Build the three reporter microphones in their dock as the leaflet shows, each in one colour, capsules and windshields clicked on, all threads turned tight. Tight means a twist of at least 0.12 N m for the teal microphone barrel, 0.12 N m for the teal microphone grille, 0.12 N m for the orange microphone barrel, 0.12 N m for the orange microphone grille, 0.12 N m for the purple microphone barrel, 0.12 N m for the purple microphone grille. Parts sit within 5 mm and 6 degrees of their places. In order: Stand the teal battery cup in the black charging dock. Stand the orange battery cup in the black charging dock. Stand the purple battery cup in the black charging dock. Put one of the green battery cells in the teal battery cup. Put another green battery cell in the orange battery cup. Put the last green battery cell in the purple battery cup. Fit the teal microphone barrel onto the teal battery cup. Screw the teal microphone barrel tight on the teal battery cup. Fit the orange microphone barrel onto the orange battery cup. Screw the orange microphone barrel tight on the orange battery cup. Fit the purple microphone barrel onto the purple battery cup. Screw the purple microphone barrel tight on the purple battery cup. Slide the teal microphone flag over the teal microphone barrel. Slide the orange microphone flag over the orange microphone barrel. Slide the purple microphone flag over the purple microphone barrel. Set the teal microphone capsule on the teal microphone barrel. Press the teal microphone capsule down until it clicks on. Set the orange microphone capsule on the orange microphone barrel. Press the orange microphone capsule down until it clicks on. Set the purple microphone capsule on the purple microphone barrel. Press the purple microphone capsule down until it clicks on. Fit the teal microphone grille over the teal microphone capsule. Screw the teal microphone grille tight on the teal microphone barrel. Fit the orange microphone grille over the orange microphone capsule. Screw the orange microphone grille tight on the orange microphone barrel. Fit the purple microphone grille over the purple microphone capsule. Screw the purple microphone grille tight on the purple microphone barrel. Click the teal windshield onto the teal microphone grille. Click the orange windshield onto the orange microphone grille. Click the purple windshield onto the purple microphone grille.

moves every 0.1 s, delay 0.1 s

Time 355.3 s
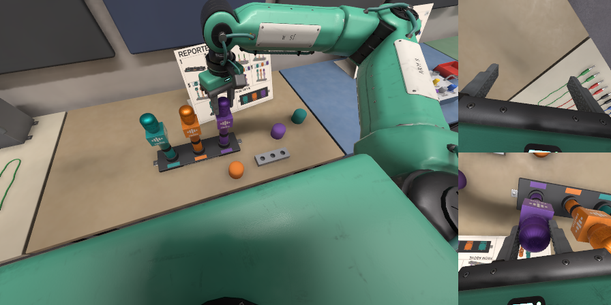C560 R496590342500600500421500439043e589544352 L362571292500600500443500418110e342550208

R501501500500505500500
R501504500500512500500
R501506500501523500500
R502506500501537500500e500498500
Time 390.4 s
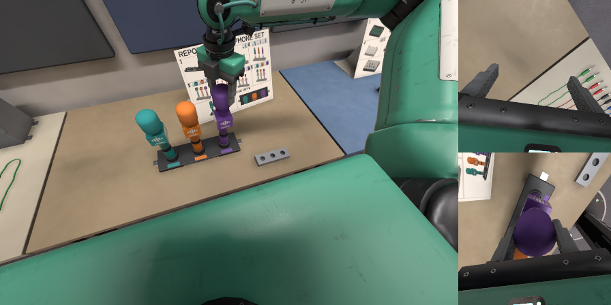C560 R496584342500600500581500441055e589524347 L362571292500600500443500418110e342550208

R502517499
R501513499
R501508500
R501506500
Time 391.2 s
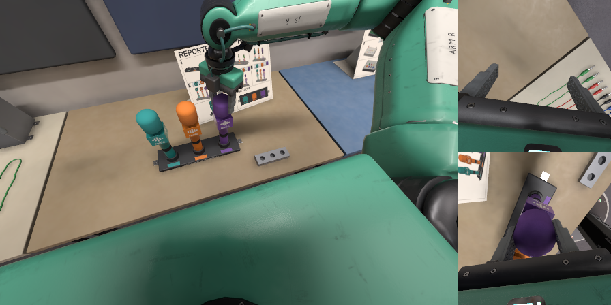C560 R496589342499600500581501441055e589528350 L362571292500600500443500418110e342550209

R502519501
hold
hold
hold
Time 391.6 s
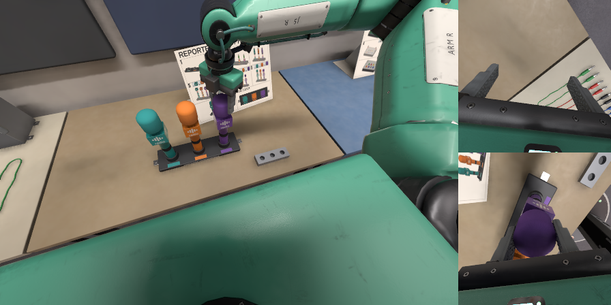C559 R496589343500600501580501441055e588528350 L362571292500600500443500418110e342550209

R502510501
R502504501
R502502501
R502501499500500500517
hold
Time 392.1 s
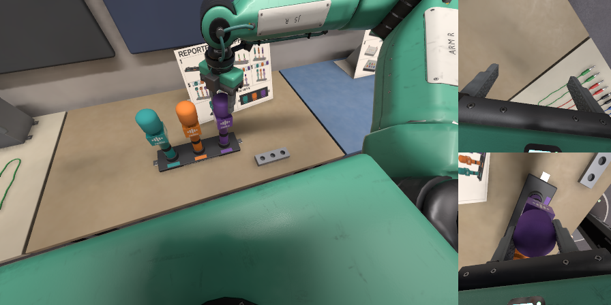C560 R496589342500600500581500441055e589528349 L362571292500600499443500418110e342550208

hold
hold
R501497500
R501490500e499492498
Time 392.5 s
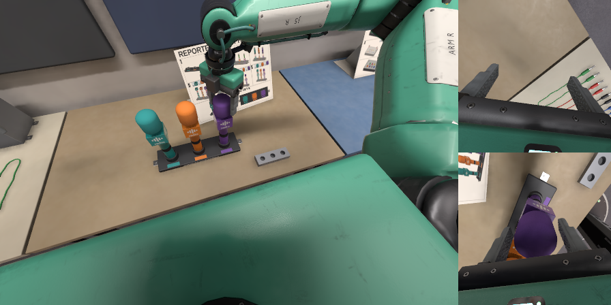C560 R496589342500600500581500441072e589528349 L362571291500600500443500418110e342550208

R502479499500500500538
R502465498
R504457499
R514461502
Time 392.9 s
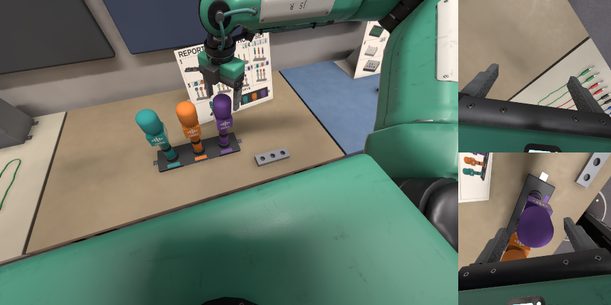C560 R496578342500600500581500441109e590521346 L362571291500600500443500418110e342550208

R526470505
R539477508
R547481510500499501500
R547484510
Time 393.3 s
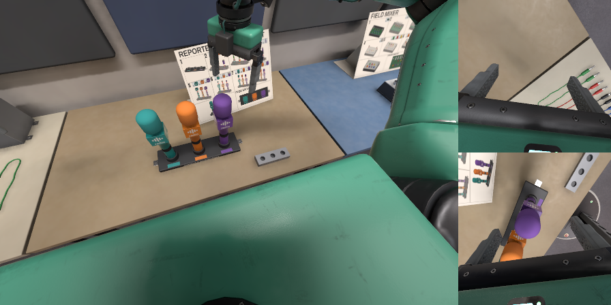C560 R509566345500600500581500441110e604521340 L362571292500600500443500418110e342550208

R541485508e533504482
R529489505
R517494503
R508497502
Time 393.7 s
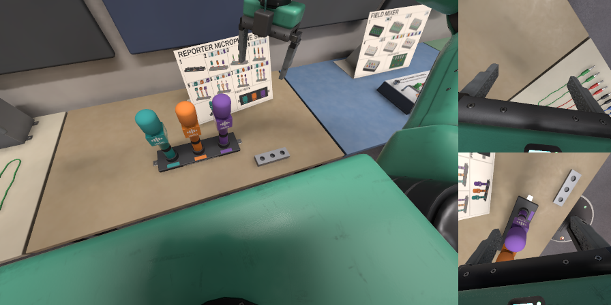C560 R524561349499600500581501441110e615522334 L362571292500600500443500418110e342550208

hold
hold
hold
hold
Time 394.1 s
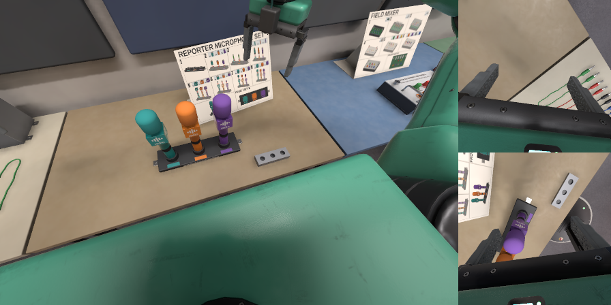C560 R525560349500600500581500441110e615522334 L362571292500600499443500418110e342550208

hold
hold
hold
hold
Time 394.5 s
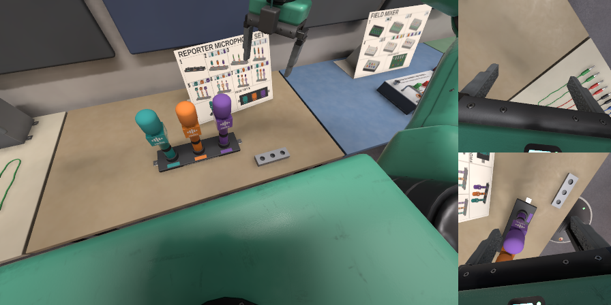C560 R525560349500600500581500441110e615522334 L362571292500600500443500418110e342550208

hold
hold
hold
hold
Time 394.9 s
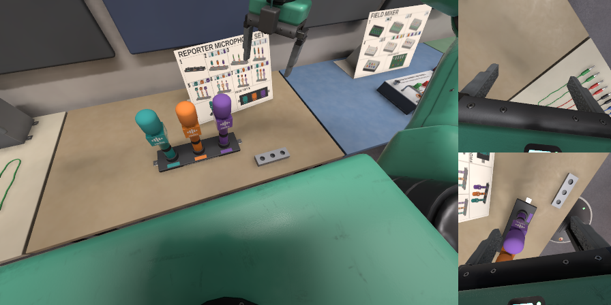C560 R525560349500600500581500441110e615522334 L362571292500600500443500418110e342550208

done
